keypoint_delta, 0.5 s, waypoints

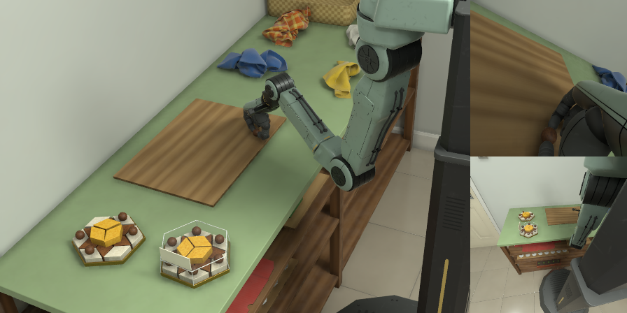R -25 1205 1797, 0 100 0, -49 0 87, 10, tips 22 34 128, 24 75 130, 8 52 86, -13 49 77. Base. Camera 1996, -5 58 81, 100 8 0

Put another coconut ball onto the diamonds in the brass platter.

R493463494498500503503500495t501502499i501497499m500500495r500501495 B500500499
